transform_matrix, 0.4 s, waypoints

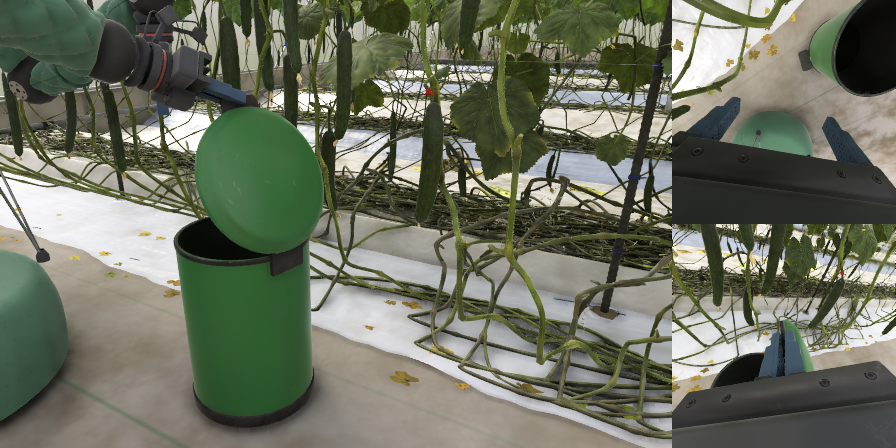R 671 -190 591, 86 34 -38, 49 -76 43, 5. L 540 46 555, 0 0 -100, 0 -100 0, 110. Camera 623 -1046 698, 23 90 -37, 97 -25 -1
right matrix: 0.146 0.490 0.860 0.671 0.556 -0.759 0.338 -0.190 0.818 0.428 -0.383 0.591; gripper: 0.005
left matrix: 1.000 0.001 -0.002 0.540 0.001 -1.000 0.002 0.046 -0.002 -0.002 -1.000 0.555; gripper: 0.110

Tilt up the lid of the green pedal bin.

right matrix: 0.292 0.519 0.803 0.712 0.333 -0.842 0.424 -0.259 0.897 0.144 -0.419 0.608; gripper: 0.002
left matrix: 1.000 0.000 -0.002 0.540 0.000 -1.000 0.002 0.046 -0.002 -0.002 -1.000 0.555
